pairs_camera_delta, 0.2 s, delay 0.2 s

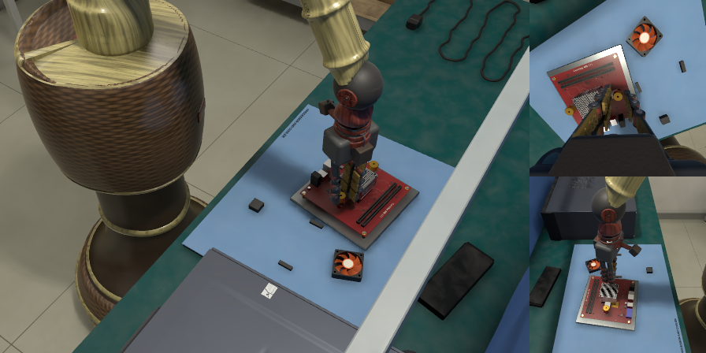R 157 30 1172, 1 65 76, -85 40 -33, 25. Camera 997, 0 -65 -76

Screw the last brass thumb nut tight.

position x=-7 y=-3 z=+3 rotation rx=-0.7 ry=-36.4 rz=-41.6
